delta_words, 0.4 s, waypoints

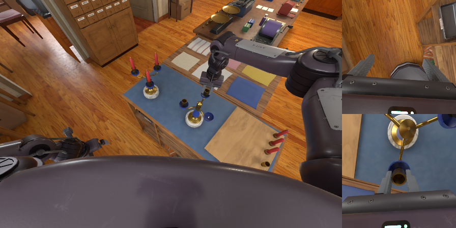R 207 562 459, 1 100 0, -96 1 29, 30. L -377 613 143, -16 95 26, 86 1 51, 110. Base. Camera 1536, 0 88 48, 100 0 0

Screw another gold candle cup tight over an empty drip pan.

R right 0 open 11 L right 0 B500500500
